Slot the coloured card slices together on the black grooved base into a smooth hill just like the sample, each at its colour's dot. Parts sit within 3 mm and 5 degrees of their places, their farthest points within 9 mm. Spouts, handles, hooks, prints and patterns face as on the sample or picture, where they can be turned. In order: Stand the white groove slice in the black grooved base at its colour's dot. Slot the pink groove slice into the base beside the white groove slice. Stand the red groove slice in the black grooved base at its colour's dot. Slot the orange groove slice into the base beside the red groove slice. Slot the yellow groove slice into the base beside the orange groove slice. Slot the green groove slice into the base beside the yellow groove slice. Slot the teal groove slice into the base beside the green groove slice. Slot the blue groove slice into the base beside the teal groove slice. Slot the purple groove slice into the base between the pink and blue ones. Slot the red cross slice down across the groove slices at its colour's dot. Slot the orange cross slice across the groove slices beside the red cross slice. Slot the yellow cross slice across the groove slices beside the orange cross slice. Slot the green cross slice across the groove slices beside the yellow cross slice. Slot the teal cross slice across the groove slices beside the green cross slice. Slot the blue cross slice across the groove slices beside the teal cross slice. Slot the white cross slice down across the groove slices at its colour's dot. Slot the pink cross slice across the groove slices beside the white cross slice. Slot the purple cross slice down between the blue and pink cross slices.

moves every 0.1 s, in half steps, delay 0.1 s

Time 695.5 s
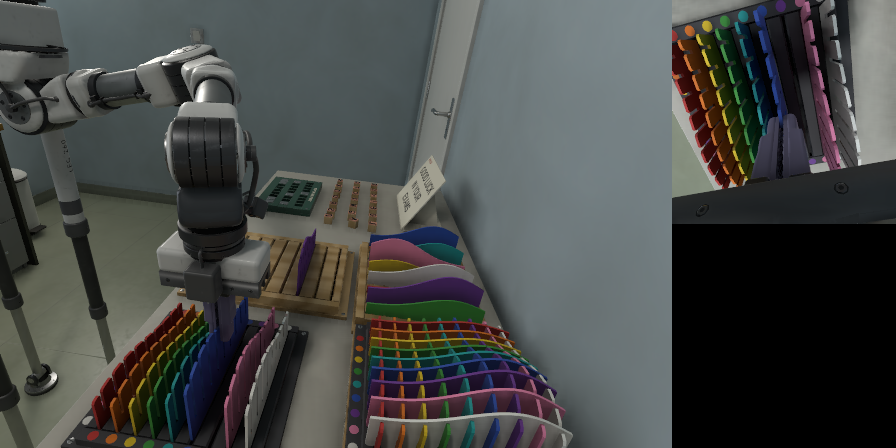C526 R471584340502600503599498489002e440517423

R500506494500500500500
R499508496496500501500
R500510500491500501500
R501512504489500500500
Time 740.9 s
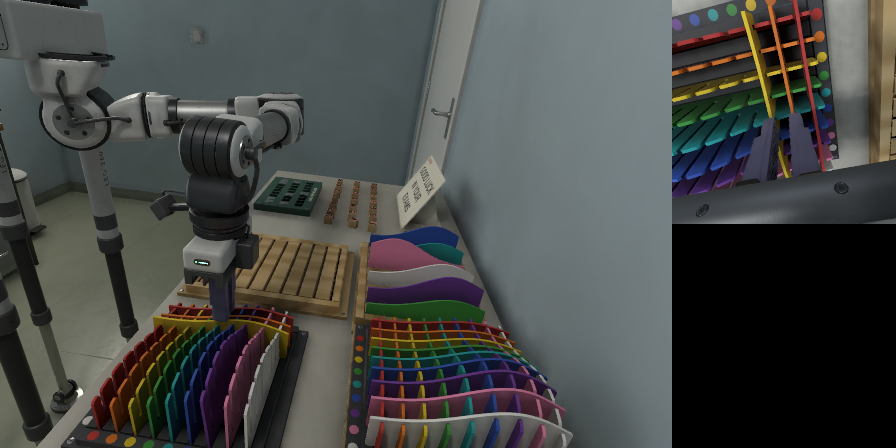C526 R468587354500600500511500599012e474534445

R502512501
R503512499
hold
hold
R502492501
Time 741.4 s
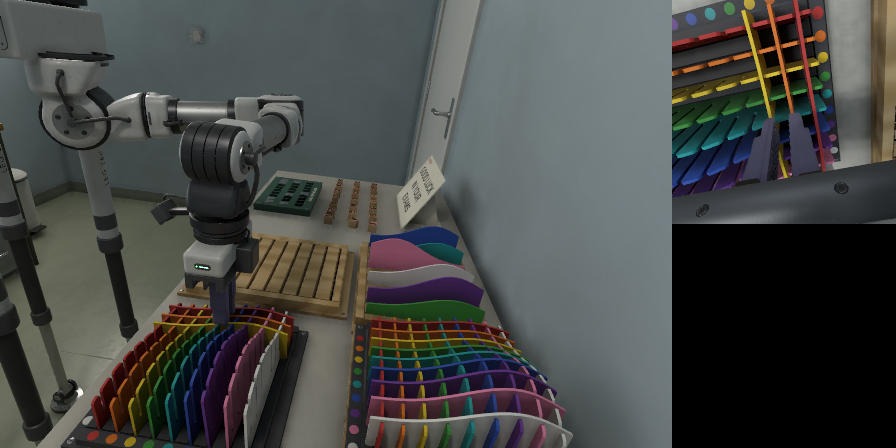C526 R468588354500600500511500599012e474534445

R504476501500498500500
R516456504500488500500
R531448509500472500500
R555454513500446500500
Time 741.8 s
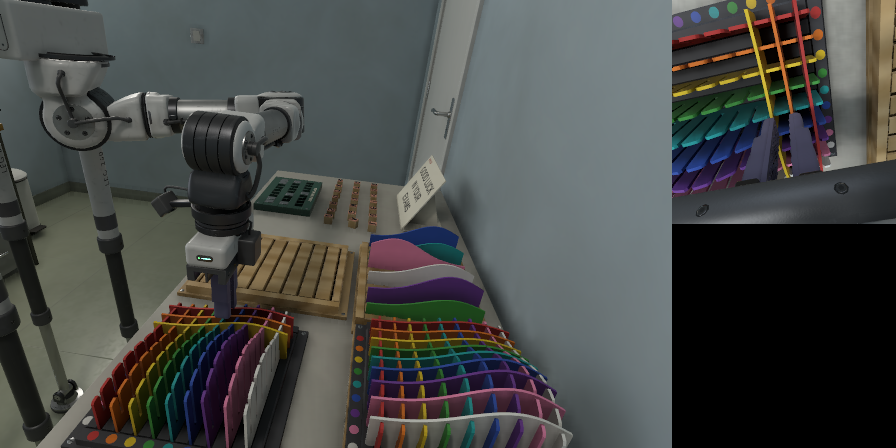C526 R470582355500600500506500600012e474530446

R572470517501422498500
R584484521501404498500
R586492522500396500500
R587498523500394500500
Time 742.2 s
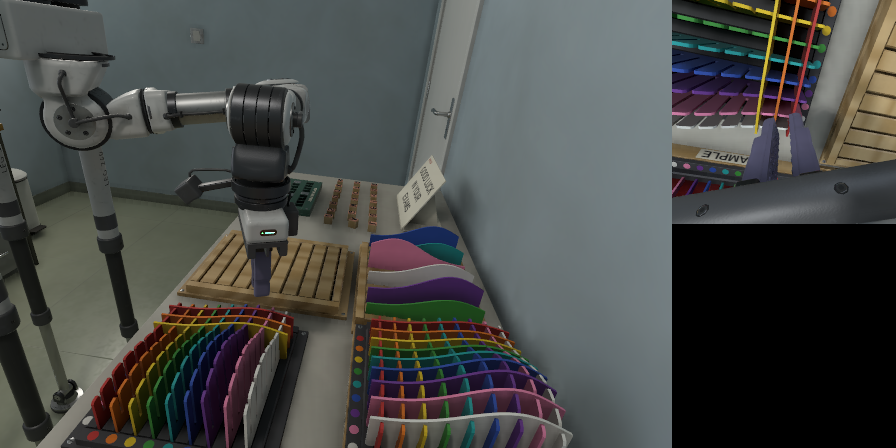C526 R482577358500600500461500592012e473527448

R587500523500394500500
R587500523501394498500
R587500523501394498500
R588502521501394498500
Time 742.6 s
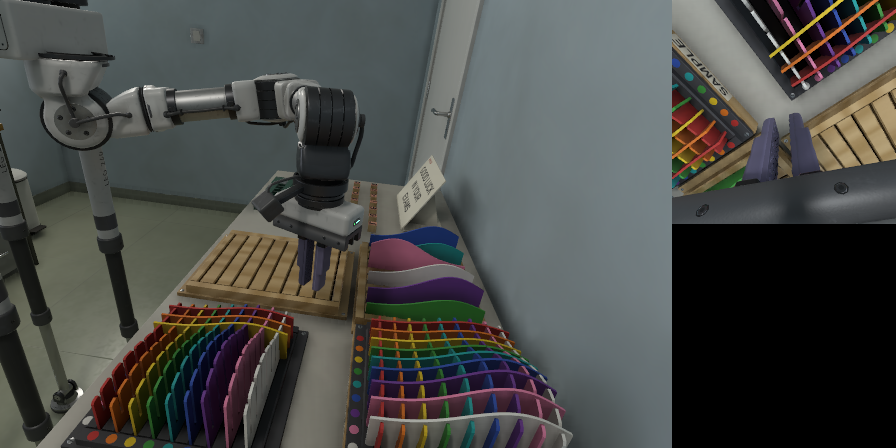C526 R499576362500600500409500541012e472524449

R588502521501394498500
R587502523501394498500
R586500522499396497500e505502480
R587502523499396497500e508506473
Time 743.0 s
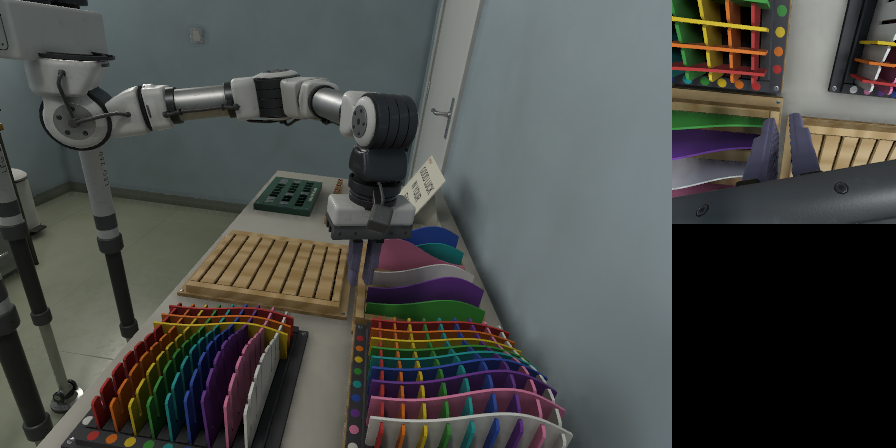C526 R519576367500600500408500461012e473523444

R588504521501394498500
R586510520501396498500
R582520521501402498500
R570534519501424498500
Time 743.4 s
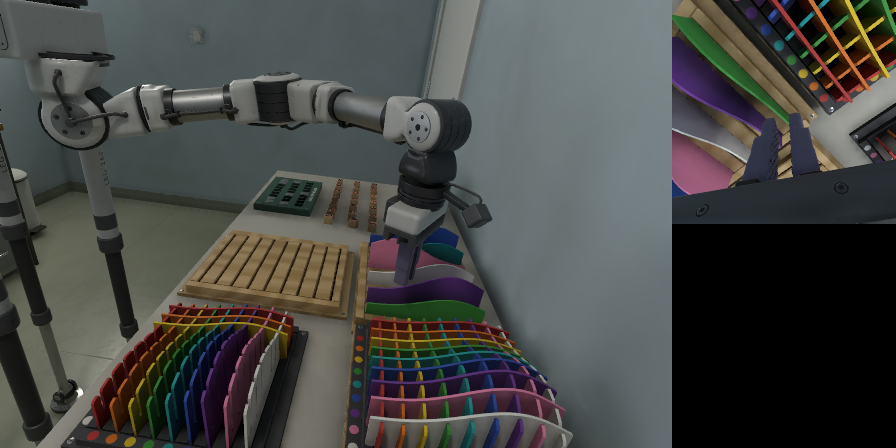C526 R535577371501600500449500414012e474524438

R553548513500448500500
R530554506500472500500
R512550502
R502534501499498497500
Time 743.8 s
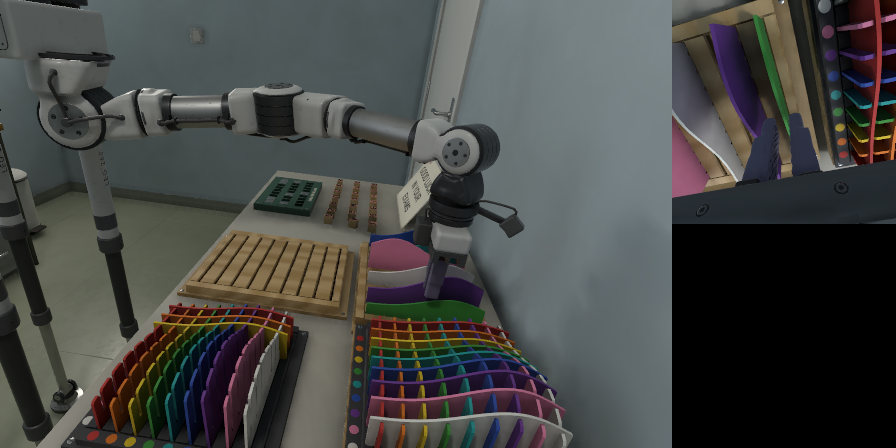C526 R546585374500600500488500401012e475529431

R501518498
hold
hold
R500500500
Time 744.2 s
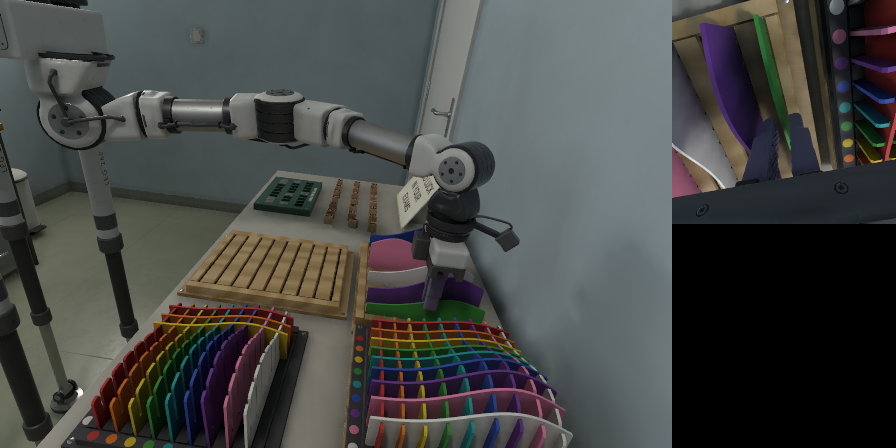C526 R546589374501600499489499401012e476531432

hold
hold
R500500500500500500488
hold
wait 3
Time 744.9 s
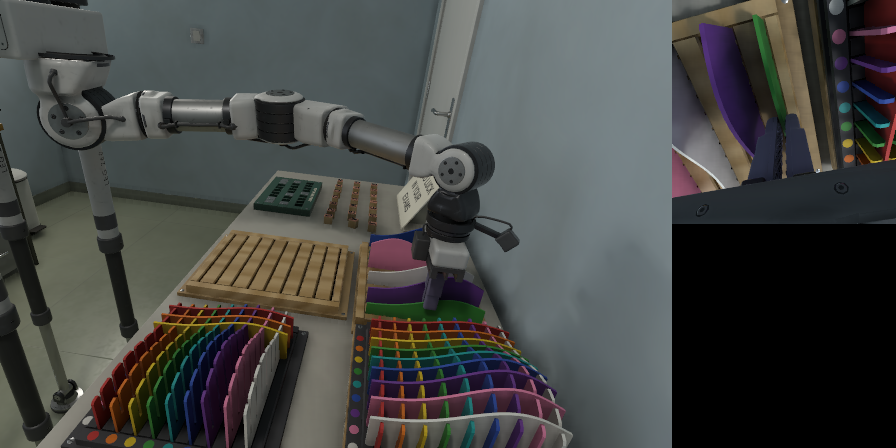C526 R547589374501600499489499401002e476531432

hold
R500492500
R500476500
R496454499
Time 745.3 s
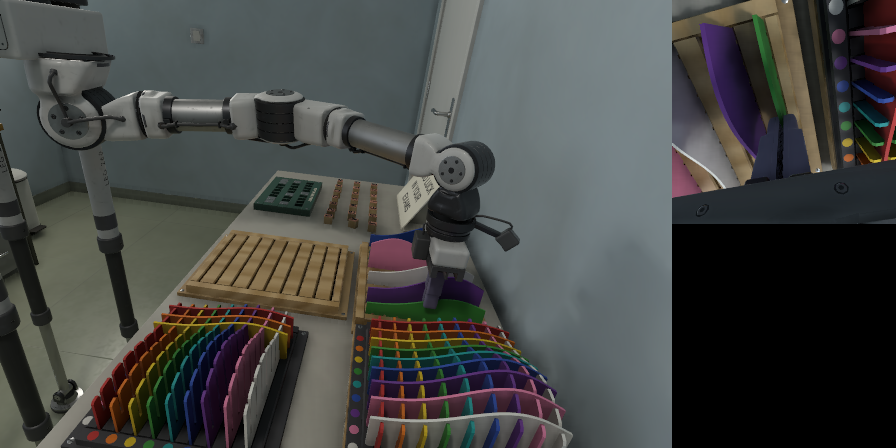C526 R547589374501600499489499401002e476531432

R489432496
R466424488
R432430476
R402446465
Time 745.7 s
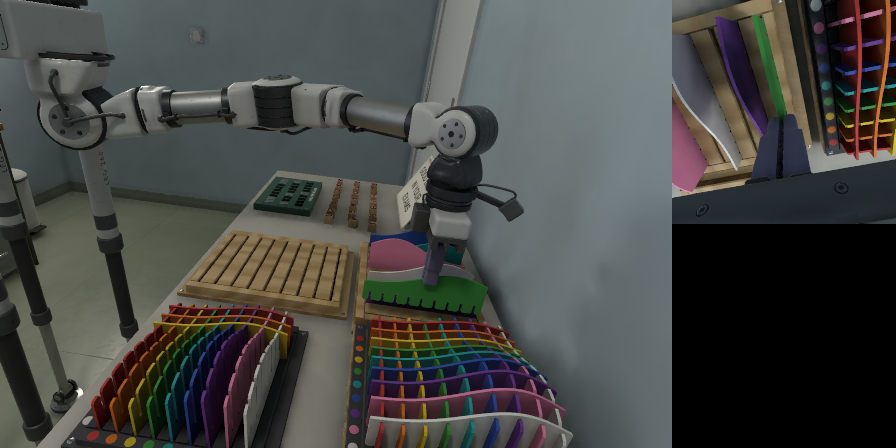C526 R542576372502600499489499401002e475525433

R383460460
R376472456
R372476454
R370478454
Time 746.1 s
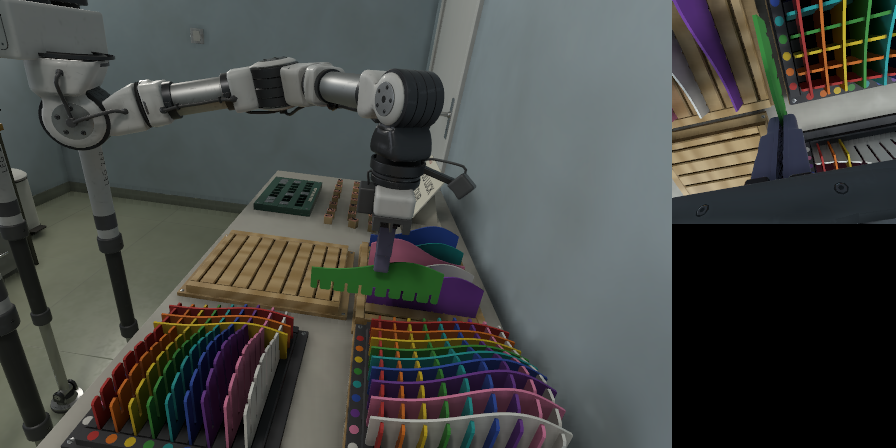C526 R519569364502600499488500401002e472518442

R370478454
R370480454
R371478452
R372486454e499484478
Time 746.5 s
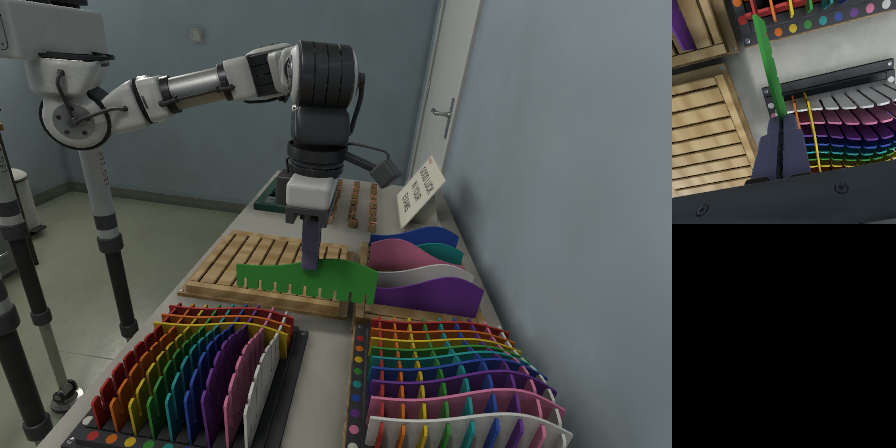C526 R493565355501600499489500401002e470512444

R376496454
R398516464
R429534473
R462538487
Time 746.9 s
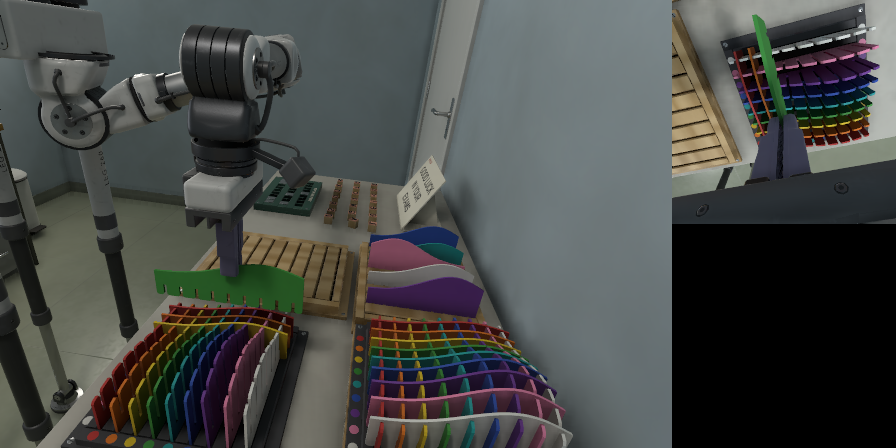C526 R470565347501600500489500401002e470509439

R485526495
R496512499
hold
hold
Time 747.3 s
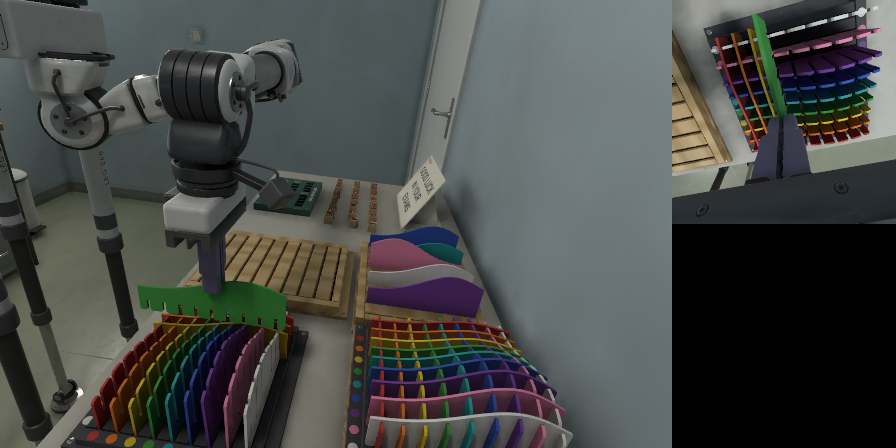C526 R467570346500600499489499401002e471511437

hold
R498516499
R496534501
R496556501502500501500
R500564500
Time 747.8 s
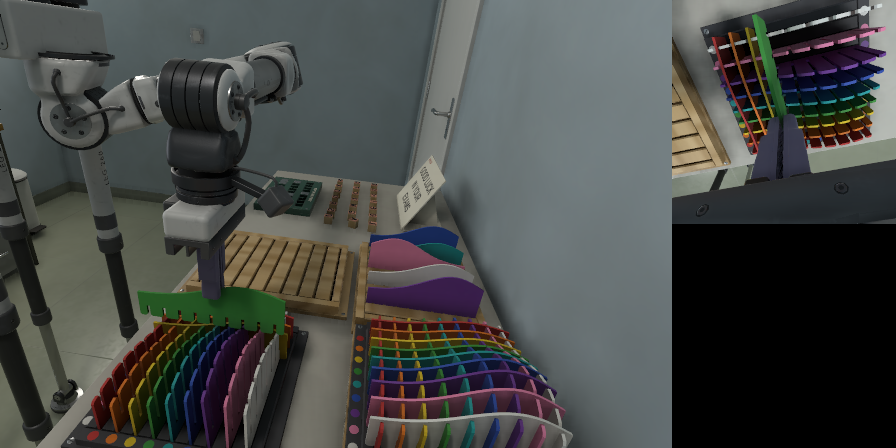C526 R467573346500600500489500401002e471512437

R500560500
R500544500
R500524500
hold
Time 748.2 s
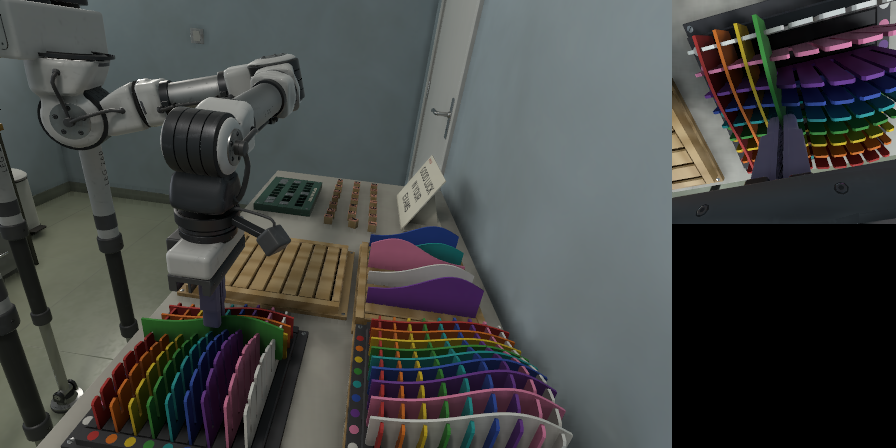C526 R467584346500600500489500401002e473517436

R503506499
hold
R502506501
R502502501
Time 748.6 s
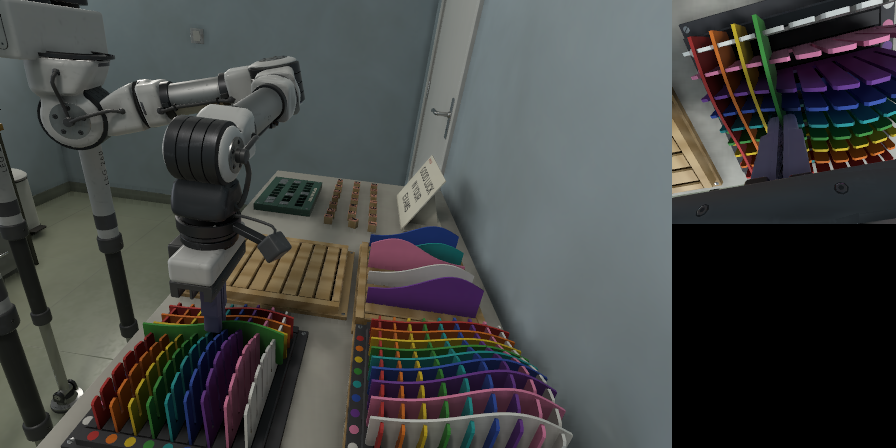C526 R467585346500600500489500401002e473517436

hold
hold
R502500501501500498510
hold
hold
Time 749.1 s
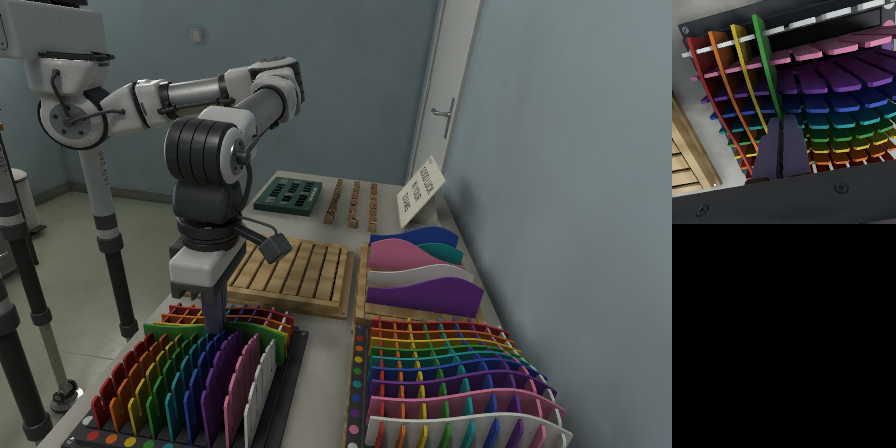C526 R467585346500600500489500401002e473517436

hold
hold
hold
R498496495
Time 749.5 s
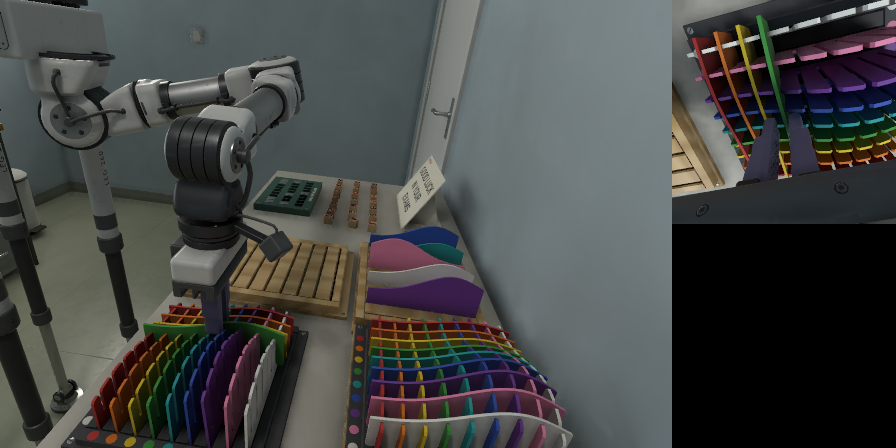C526 R468585347501600501489501401011e473517436

R495488496
R494482498
R494480504
R497486509
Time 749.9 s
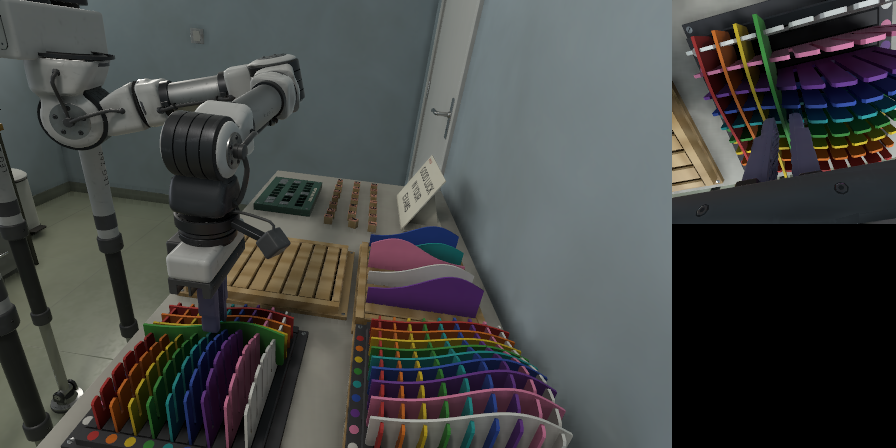C526 R467583346501600501489501401012e473516436

R499496515
R501508515499498502500
R504520508
R504524501500500500500
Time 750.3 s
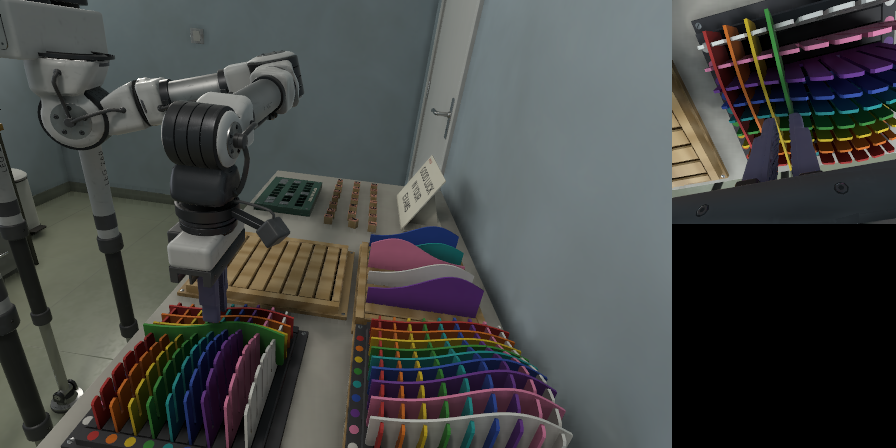C526 R467582349500600500489500401012e472515439

R503522499
R502516501
R502512501
R502512501
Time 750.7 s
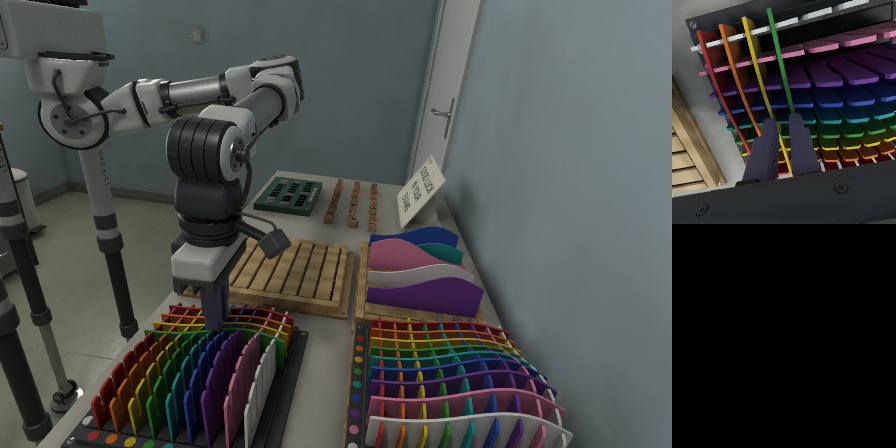C526 R467586349501600500489500401012e473517439

hold
hold
R504494501
R507474505
R522452516
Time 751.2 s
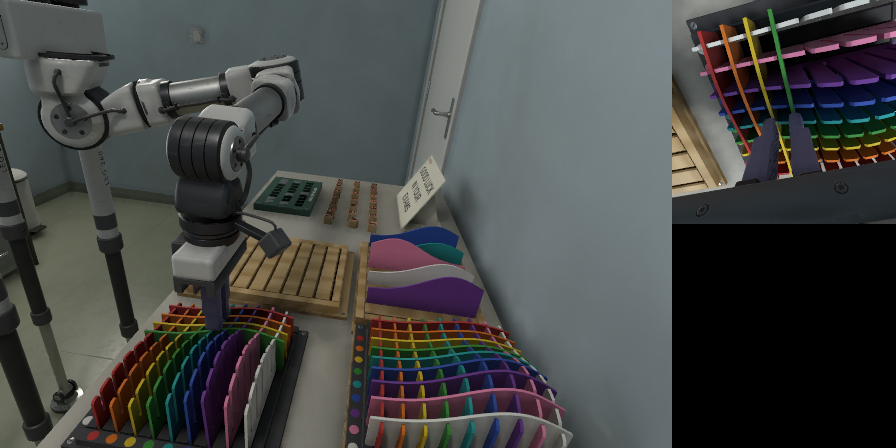C526 R467585349501600500489500401012e473517439

R539442533e489484536
R567454556
R590472575
R603488586
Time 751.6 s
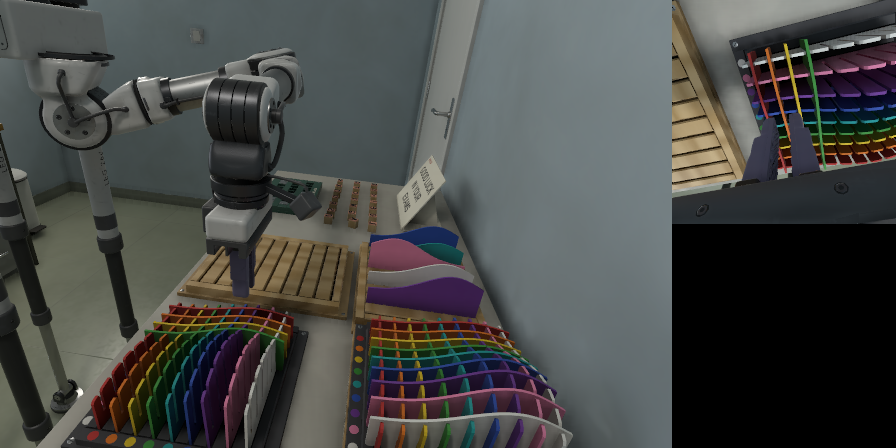C526 R480575359501600500489500401012e470514449

R604496588
R604500588
R604500588
R605500586
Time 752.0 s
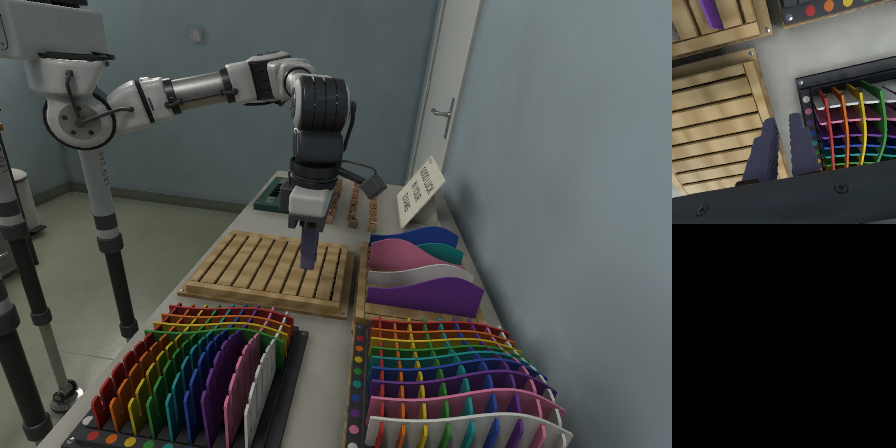C526 R498574374500600500489500401012e467516458

R604500588
R604500588
R604500588
R605502586
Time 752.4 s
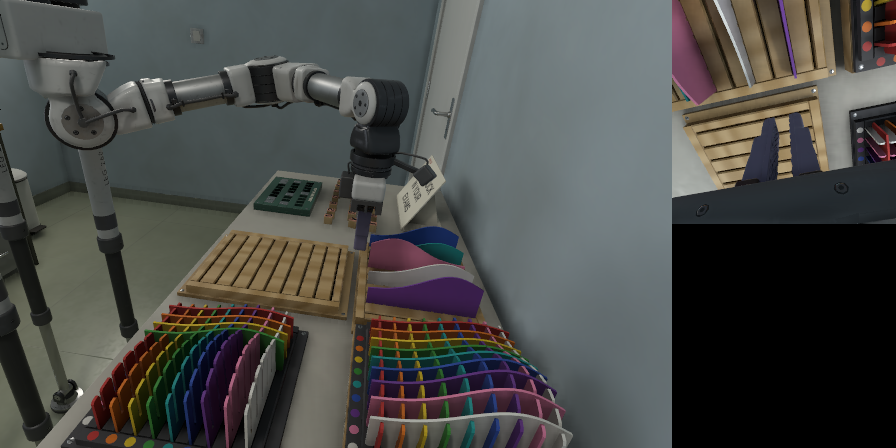C526 R519574392500600500489500401012e465518465

R605502586
R605506586
R600514582500500500500
R584532568
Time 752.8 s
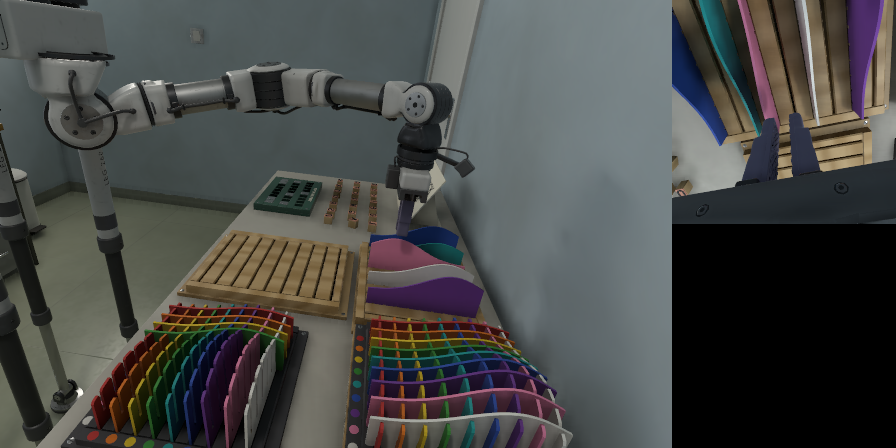C526 R540574410501600500489500401012e466521463

R563548550
R535558527
R516556510
R504538499
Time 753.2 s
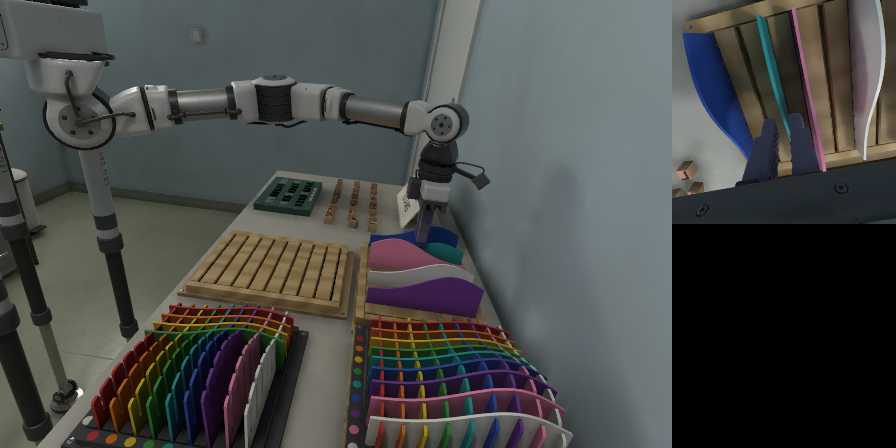C526 R551583419500600500489500401012e469527459

R501520498
hold
hold
hold
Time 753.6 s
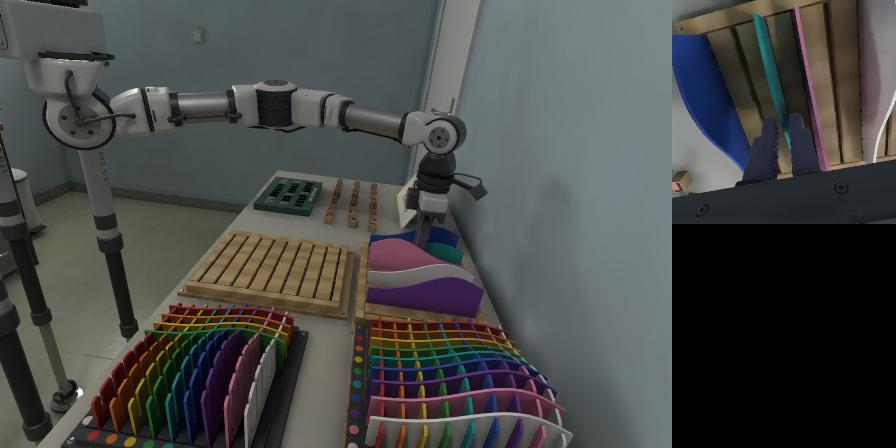C526 R551587419501600500489500401012e469530459

R501500498498500499488
hold
R500500500500500500500
hold
hold
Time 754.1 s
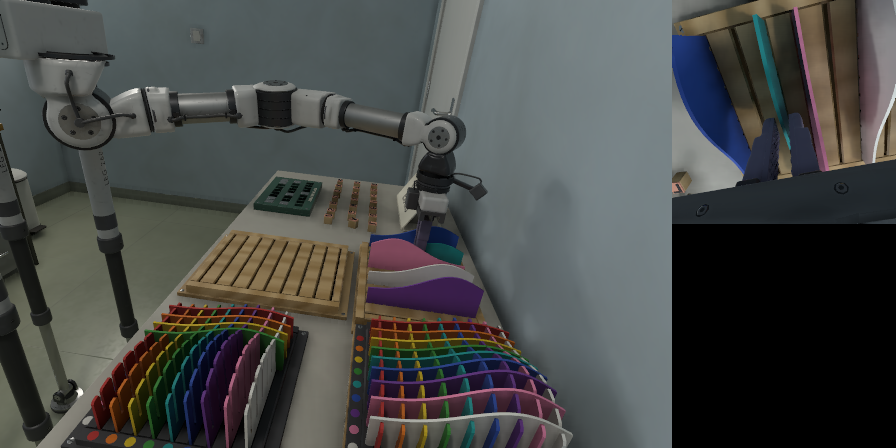C526 R551587419501600499489500401004e469530459

hold
R500498500
R500486500
R500468500
R500440500
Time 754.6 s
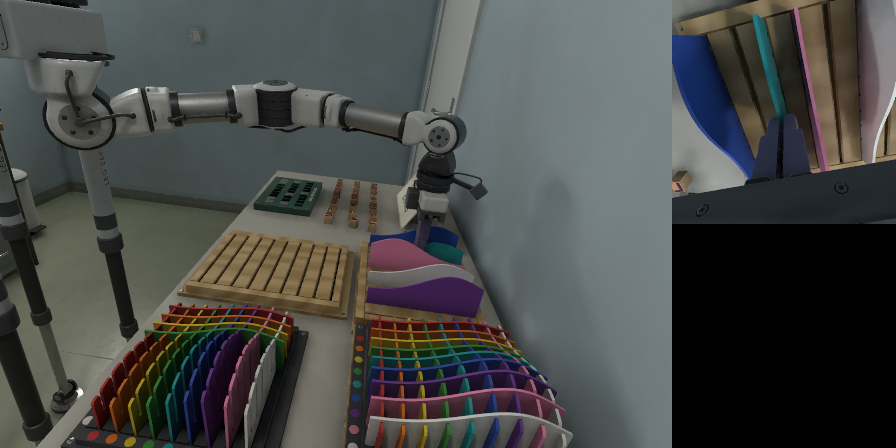C526 R551587419501600500489500401002e469529459

R500418500
R495408496
R488414487
R467430469
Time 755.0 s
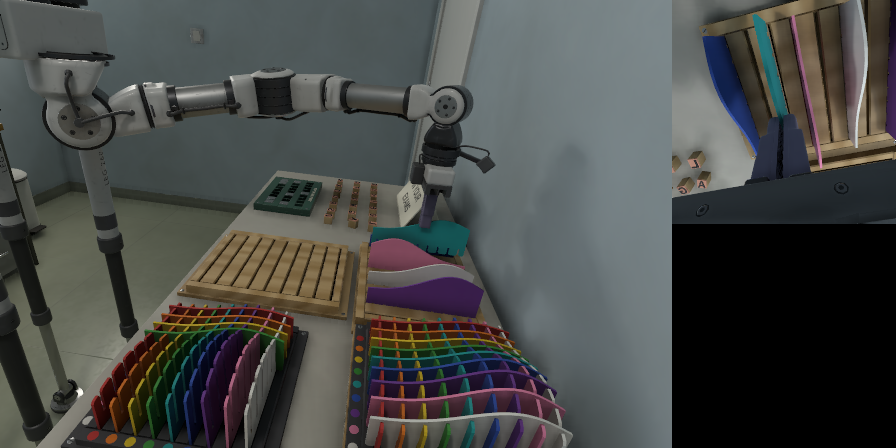C526 R551572418501600499489500401002e469522457

R444446448
R424464428
R412478420
R408490414e490490516
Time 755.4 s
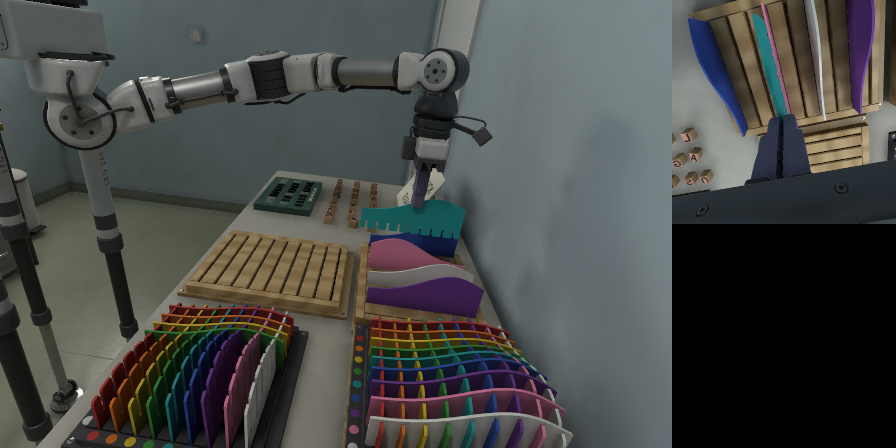C526 R541561409502600500489500401002e466515460

R406492413
R406494411
R406494411
R406494413
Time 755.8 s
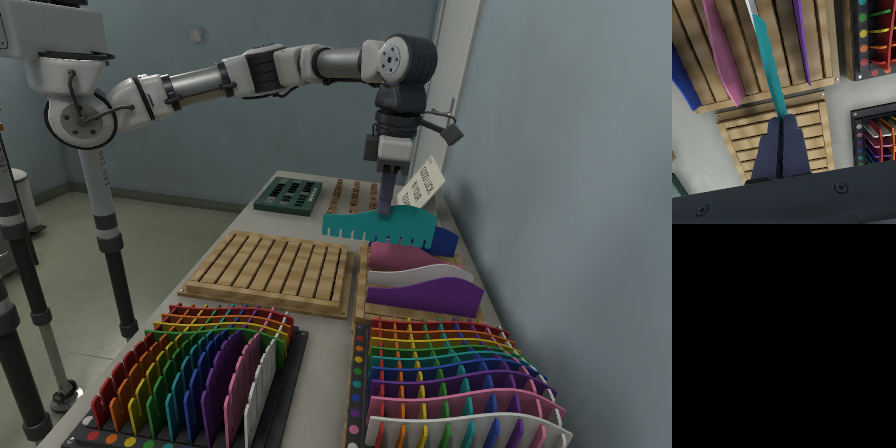C526 R520559390501600500489500401002e464511461

R406492413
R408492414
R408492412
R408494414
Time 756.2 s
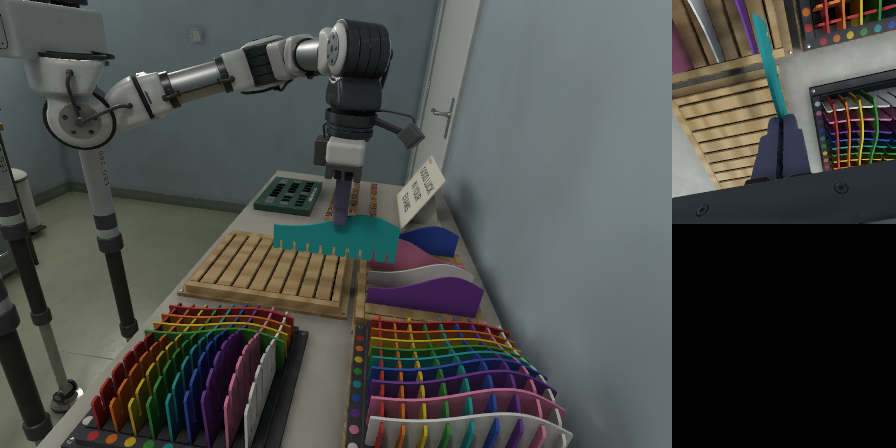C526 R501558373501600500489500401002e466508455

R406494413500500500500
R406494413
R408496414e518504432
R413506418e523524430
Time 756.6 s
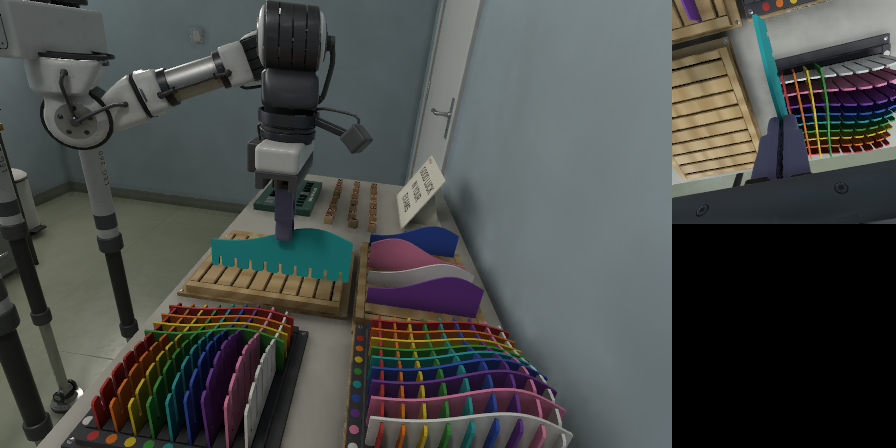C526 R485557357501600500489500401002e467505446

R419520424e520526431
R441536445
R463544466
R484534486
